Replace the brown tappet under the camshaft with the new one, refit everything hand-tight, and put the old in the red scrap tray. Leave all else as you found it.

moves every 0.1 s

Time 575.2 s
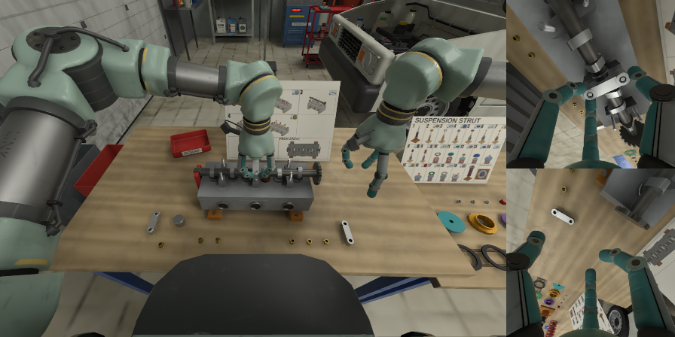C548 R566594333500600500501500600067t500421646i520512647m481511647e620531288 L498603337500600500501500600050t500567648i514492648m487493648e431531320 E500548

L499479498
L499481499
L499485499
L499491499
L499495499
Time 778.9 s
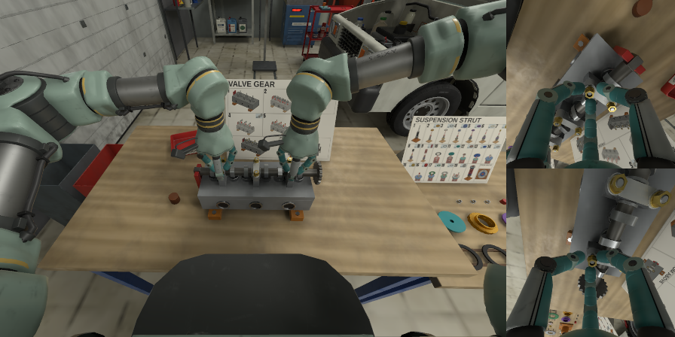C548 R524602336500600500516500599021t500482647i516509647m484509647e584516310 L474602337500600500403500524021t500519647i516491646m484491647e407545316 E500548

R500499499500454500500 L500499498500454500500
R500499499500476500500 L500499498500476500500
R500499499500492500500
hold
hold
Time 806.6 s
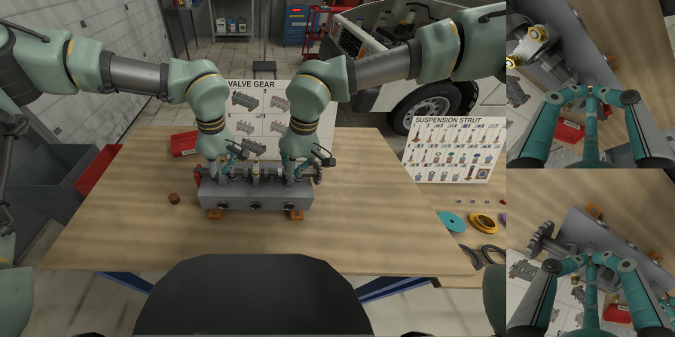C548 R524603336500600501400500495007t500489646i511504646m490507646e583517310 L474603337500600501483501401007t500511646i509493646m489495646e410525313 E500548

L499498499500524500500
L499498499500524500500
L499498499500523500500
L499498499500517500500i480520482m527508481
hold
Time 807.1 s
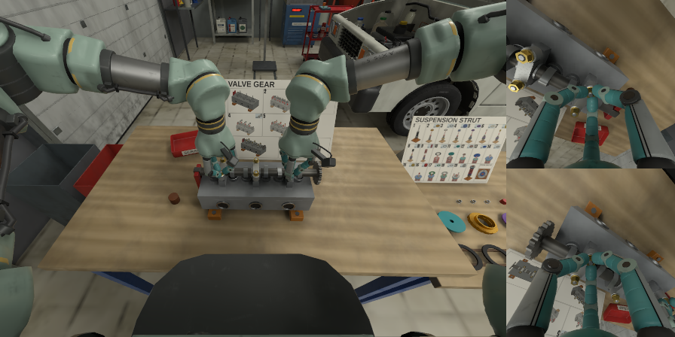C548 R524603336500600501400500494007t500489646i510505646m490507646e583517310 L474603337500600500454500411008t500512646i508492646m488497646e410524313 E500548

hold
Rt501521488i472490481m521481482 Li481522482m528506482
hold
Rt501516491i478491486m517487487 Lt500485491i483515487m520508487
R499498499500500500500t500506497i492497496m506495496 Lt500495498i495507497m508502497
R499498499500499500500t500499500i501500500m500501500 L499498499500499500500t500501500i501500500m499500500
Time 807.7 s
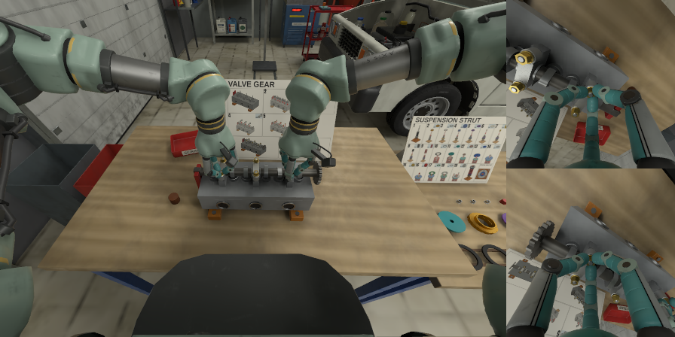C548 R524603336500600500400500494008t500488647i511505647m490507646e583517310 L474603337500600500453500412009t500512646i508491646m487497646e411524313 E500548

Rt500498500i502501500m499501500 L499498499t500502500i502499500m499499500
R499497499500498500500t500497500i503501500m498501500 L499497499500498500500t500503499i503499499m498498499
R500491499t500497499i503502499m497502499 L500491499t500503499i503499499m497498499
R501482498t500488499i510507499m489506500 L499483499501498500500t500512500i513495500m490492500
R507473494t500486500i511508500m489506501 L495477498501493500500t500515501i516494500m488490501
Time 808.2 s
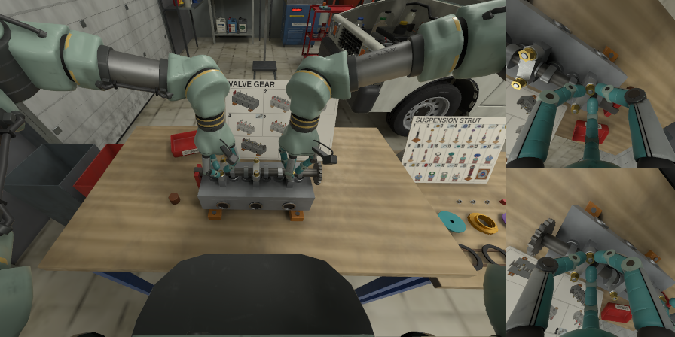C548 R524601336500600500400500492019t500482646i516508646m485510646e584515309 L474601337500600500455500411020t500519646i514489646m483494645e411523312 E500548

R515466489t500490500m491504501 L488476498500485500500i513495501
R531465480500501500500e528480473 L480481498500470500500
R546467472e542482463 L473489499500456500500m498498500
R559474465e554488455 L469497499500446500500i501500500
R564479461m499500500 L468502499500441500500
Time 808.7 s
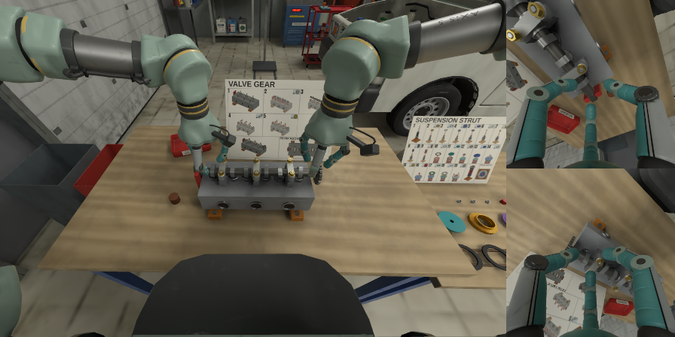C548 R538587328500600501400500493039t500472646i525514647m477514647e598507296 L465594337500600501500501400045t500531647i526484647m474485646e403520307 E500548

R567485459 L469506499500440500500
R567489459499501500500e562522446 L469509500500439500500
R562495462e558535450 L470511500500440500500
R555499466499501499500e549538455 L470512500500439500500
R542501474e534532466 L471514500500440500500m500499500
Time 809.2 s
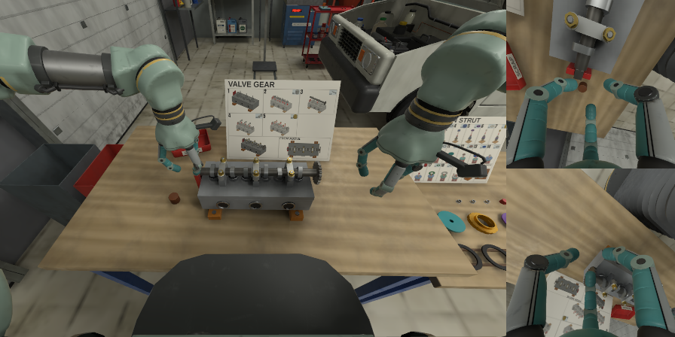C548 R566583312499600500400499494040t500472646i525514647m476514647e624517273 L452598338500600500579500439045t500531647i526484647m474485646e392525303 E500548

R529501482e522525478 L471516499500439500500
R515501490 L472518499500439500500
L473520499500439500500
L475521500500440500500
L476523500501440500500
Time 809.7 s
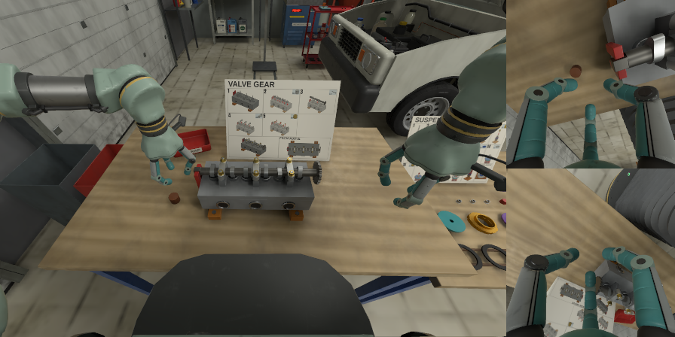C548 R574584308500600500400500494040t500472646i525514647m476514647e631524266 L440607338500600500597500525045t500531647i526484647m474484646e383533299 E500548

L479524499501440500500e487520494
L481525499500439500500
L484526499500439500500
L486528500500440500500
L489530499501445500500
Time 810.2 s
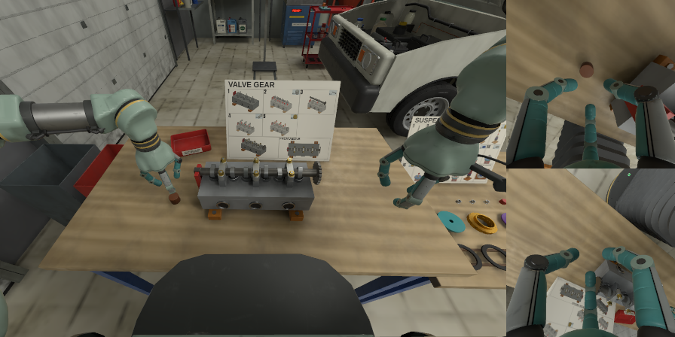C548 R574585308500600500400500494040t500472646i525514647m476514647e631524267 L432619338500600500539500592045t500531647i526484647m474484646e378543296 E500548

L492530499500451500500
L495527499501466500500
L497523499500480500500
L499514499
hold
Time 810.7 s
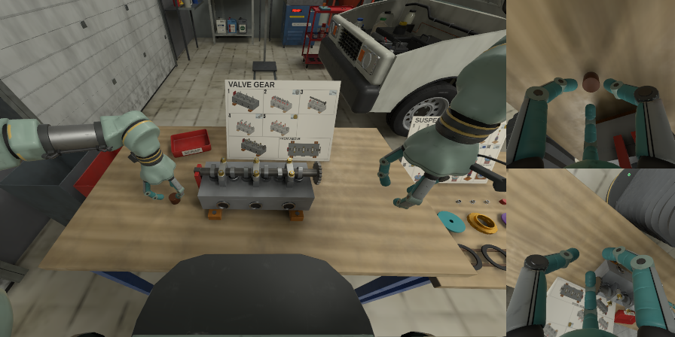C548 R574584308500600500400500494040t500472646i525514647m476514647e631523267 L430630338500600500492500600045t500531647i526484647m474484646e376552296 E500548

hold
hold
Re500496503 L500503499
L500508499
L500512499
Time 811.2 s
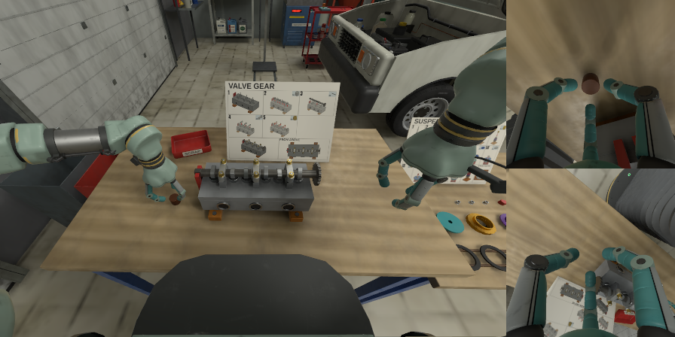C548 R573586308500600500400500494040t500472646i525514647m476514647e631524267 L430634338500600500492500600045t500531647i526484647m474484646e377554296 E500548

L500515499
L499513499
L499510499
L499506499
L500502499
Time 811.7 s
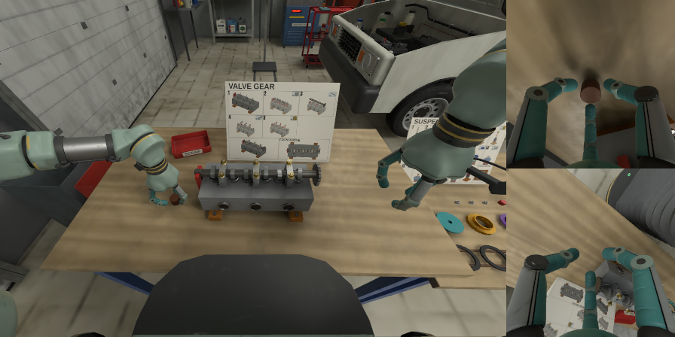C548 R574586308500600500400500494040t500472646i525514647m476514647e631524267 L430639338500600500492500600045t500531647i526484647m474484646e377557297 E500548

hold
hold
L500499499501499500500t500495500i496502500m503502500
Li496503500
Lt500495500i496503500m503502500
L500499499500500500500t500495500i496503500m504502500
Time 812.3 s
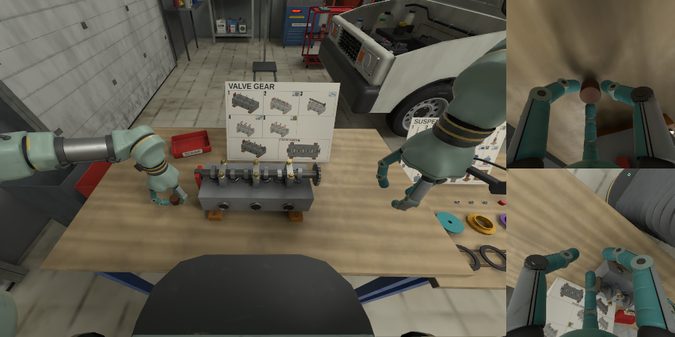C548 R574586308500600500400500494040t500472646i525514647m476514647e631524267 L430639338500600501491499600037t500526647i523487647m476486646e377557297 E500548

Lt500495500i496503500m503502500
L500498499t500495500i496502500m503502500
L500497499t500494500i495502500m504502500
L500495499t500500499i499500500
L500488498t500497498i496503498m503502499
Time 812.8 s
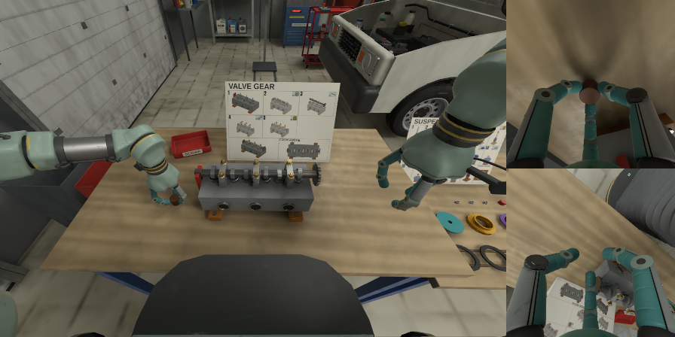C548 R574586308500600500400500494040t500472646i525514647m476514647e631524267 L430639338500600500491500600029t500521647i520488648m480488647e377557297 E500548

L498479499t500491496i489508494m510506495
L494465502t500487495i485509492m513508493
L487453506i485509492m514508493
L477443513t500487494i483510491m515509492
L467437518t500486493i481511490m517510491
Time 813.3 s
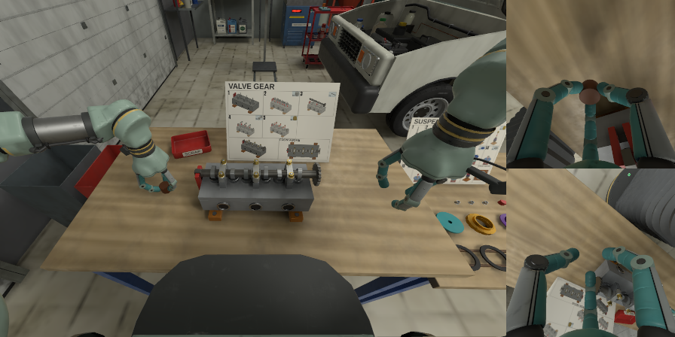C548 R573586308500600500400500494040t500472646i525514647m476514647e631524267 L425621341500600501491499600026t500519646i519489646m481488646e375549294 E500548

L459435522t500485493
L456436523m517511491
L458442522
L464448520
L473460515
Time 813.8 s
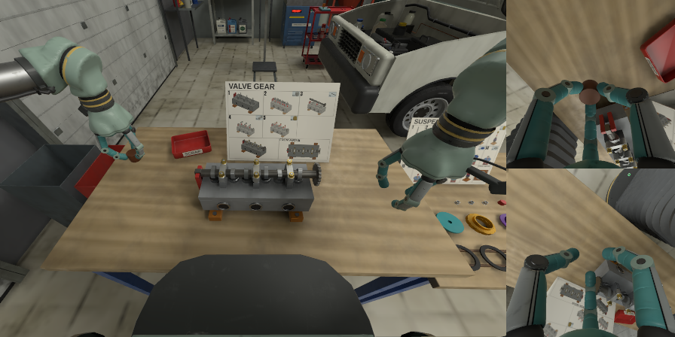C548 R574586308500600500400500494040t500472646i525514647m476514647e631524267 L407596351501600500491500600026t500519646i518489646m481489646e373536289 E500548

L482471510
L490484504
hold
L499497499
hold
hold
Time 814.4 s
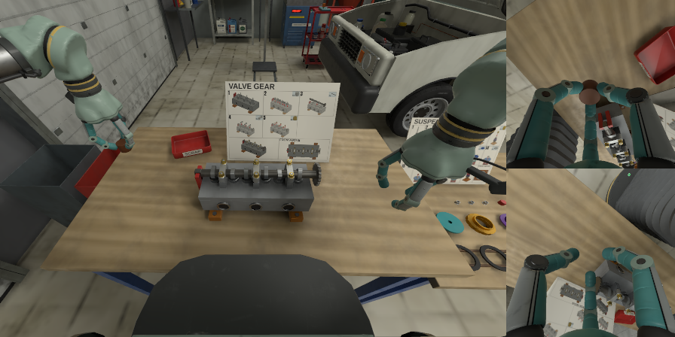C548 R574586308500600500400500494040t500472646i525514647m476514647e631524267 L404591353500600500491500600026t500519646i518489646m481489646e374533288 E500548

B500500496
B499500484
Lm518510491 B498499466
B497499450
B496499439
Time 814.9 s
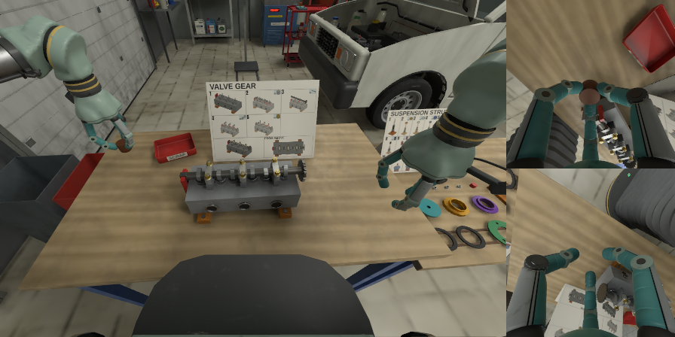C548 R574586308500600500400500494040t500472646i525514647m476514647e630524270 L404591353500600500491500600026t500519646i518489646m481488646e373533285 E500548

B495499433
B495498431
B496499436
B497499446
B498499460
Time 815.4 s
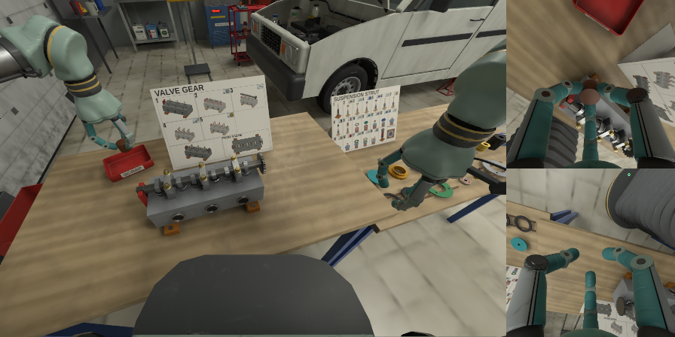C548 R573586308500600500400500494040t500472646i525514647m476514647e630524269 L404591353500600500491500600026t500519646i518489646m481488646e372533287 E500548

B498499477
hold
hold
hold
hold
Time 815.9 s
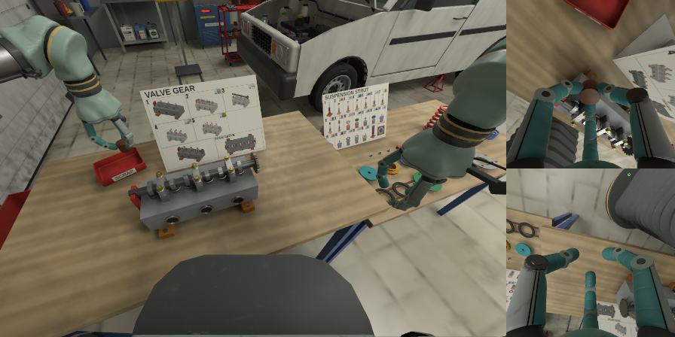C548 R574586308500600500400500494040t500472646i525514647m476514647e631524267 L404591353500600500491500600026t500519646i518489646m481488646e374533289 E500548

hold
hold
L495503502501498501500
L488508506502495501500
L475517513504491502500
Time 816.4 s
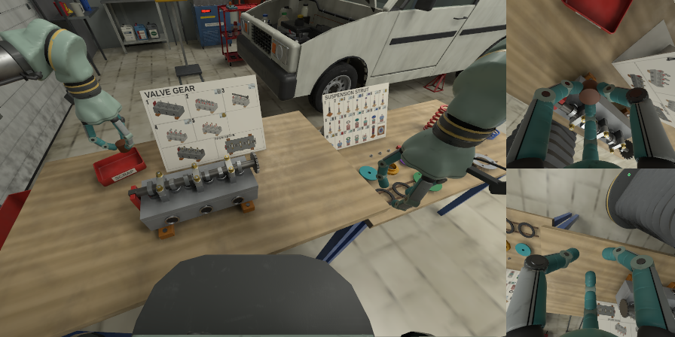C548 R573586308500600500400500494040t500472646i525514647m476514647e631524267 L401593354499600502488498599026t500519646i518489646m481488646e373533289 E500548

L465524520506488502500
L453531527507486503500
L446535532508485503500
L443538533508484503500
L444540533509485502500
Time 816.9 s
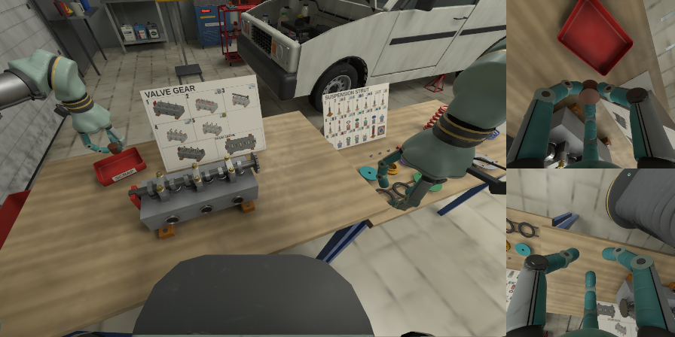C548 R574586308500600500400500494040t500472646i525514647m476514647e631524267 L380608367494599511467488594026t500519646i518489646m481488646e373542290 E500548

L451542528508486502500
L460541523508488502500t500486494i480511489m518511490
L475535514506491501500
L487526507504495501500
L496515502
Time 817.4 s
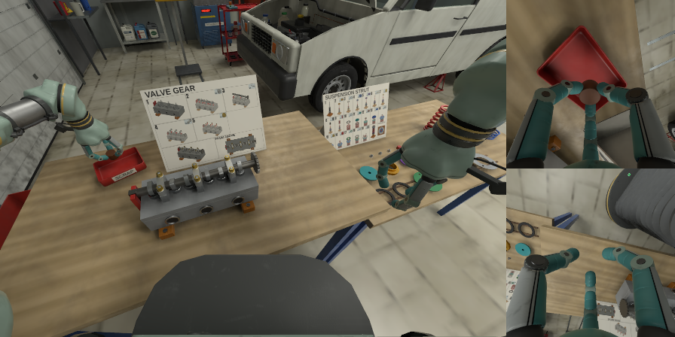C548 R574586308500600500400500494040t500472646i525514647m476514647e631524267 L366623375491598518454480587026t500519646i518489646m481489646e376554295 E500548

hold
hold
hold
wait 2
L499504499500499500500
L498510500
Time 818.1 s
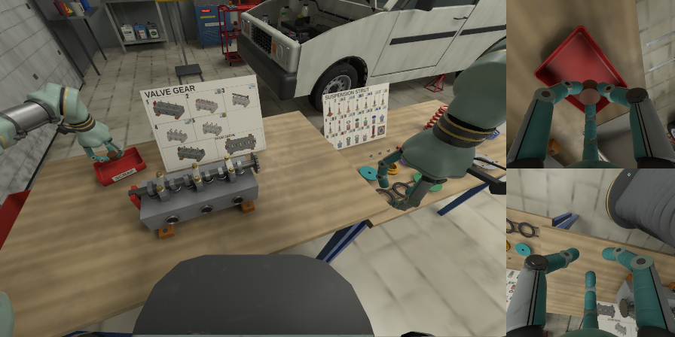C548 R574586308500600500400500494040t500472646i525514647m476514647e631524267 L366625376490598518454479586026t500519646i518489646m481489646e376555295 E500548

L498516500
L499517500
L500518499
L500517499
L501516498
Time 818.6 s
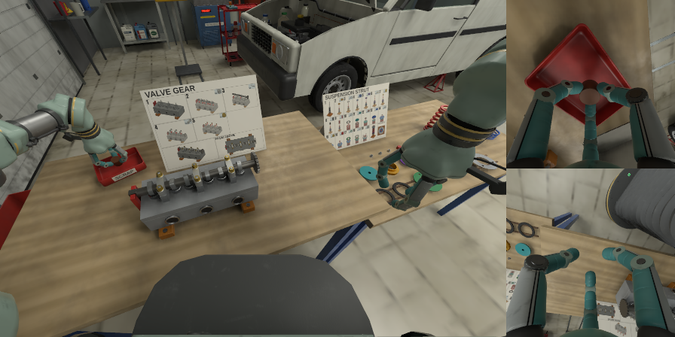C548 R574586308500600500400500494040t500472646i525514647m476514647e631524267 L365633376490598518453480586026t500519646i518489646m481489646e377560297 E500548

L501514498
L501509498
hold
hold
hold
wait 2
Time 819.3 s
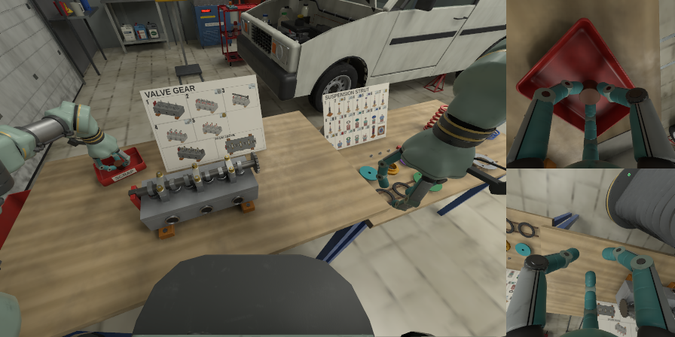C548 R574586308500600500400500494040t500472646i525514647m476514647e631524267 L365637376490598518453479586026t500519646i518489646m481489646e378562297 E500548

L500498499500499500500t500493497i490506495m510505495
Lt500499500i499500500m501500500
L501498499501498500500t500501500i501499500m499499500
L501497498t500503500i502499500m498499500
L501490498t500504500i503499500m497499500
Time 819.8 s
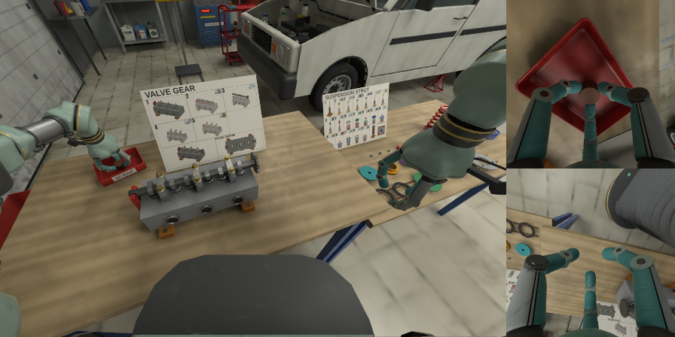C548 R574586308500600500400500494040t500472646i525514647m476514647e631524267 L365637376490598519452479585031t500522647i521488647m479487646e378562297 E500548

L500482498t500509500i507496500m493497500
L500472499t500508500i506497500
L501465498t500506500m497498500
L503459495499500499500
L505454490498500499500
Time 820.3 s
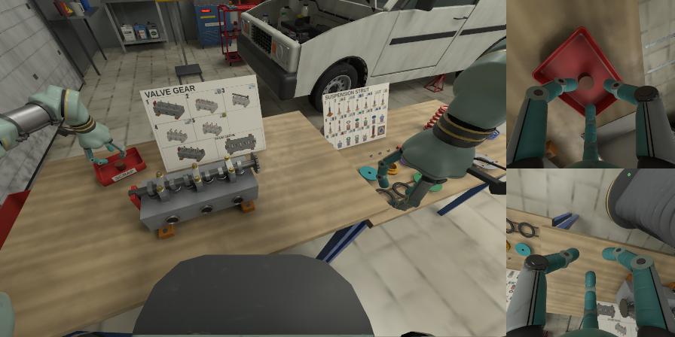C548 R574586308500600500400500494040t500472646i525514647m476514647e631524267 L366624376490598518452479585046t500531647i527485647m473484646e376556295 E500548

L510448480497500498500
L516443469495500498500
L521440460494500497500
L524441455493501496500
L526442452492501496500
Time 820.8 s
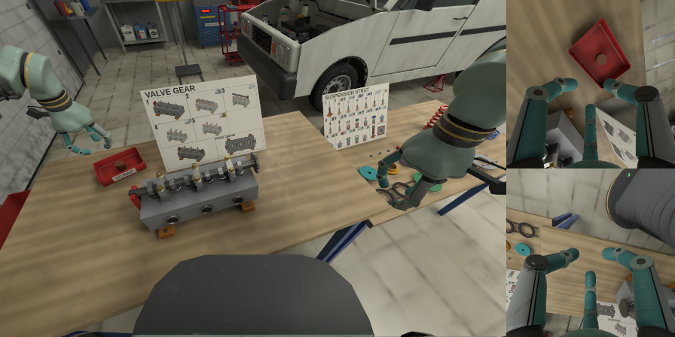C548 R574586308500600500400500494040t500472646i525514647m476514647e631524267 L373600362494599512451487586046t500531647i527485647m473484646e369542285 E500548

L526444452492501496500
L524448456492501496500
L520455462492501496500
L515465472494501497500
L511475480495500498500
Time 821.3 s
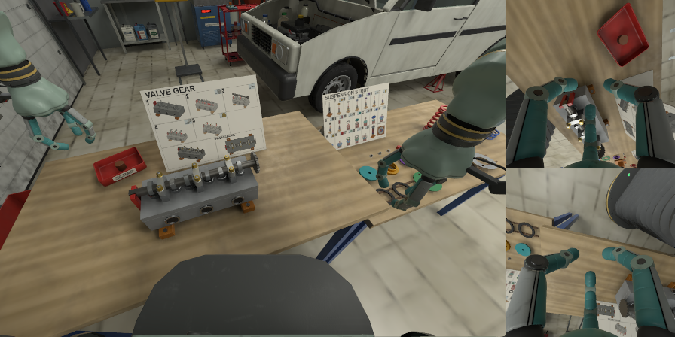C548 R574586308500600500400500494040t500472646i525514647m476514647e631524267 L382581345499600502452497588046t500531647i527485647m473484646e366532276 E500548

L506486489
L503493495
L501497498
hold
hold
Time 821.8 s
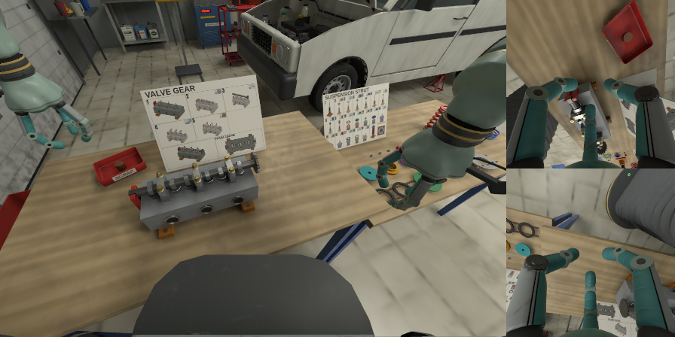C548 R574586308500600500400500494040t500472646i525514647m476514647e631524267 L383579343500600500452500588046t500531647i527485647m473484646e366531276 E500548

hold
hold
hold
hold
hold
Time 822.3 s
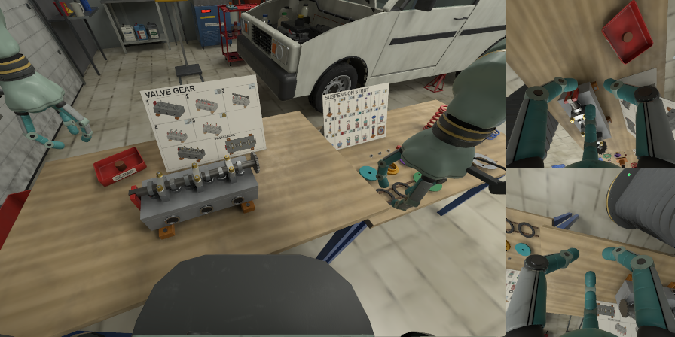C548 R574586308500600500400500494040t500472646i525514647m476514647e631524267 L383578343500600500452500588046t500531647i527485647m473484646e366531276 E500548

done
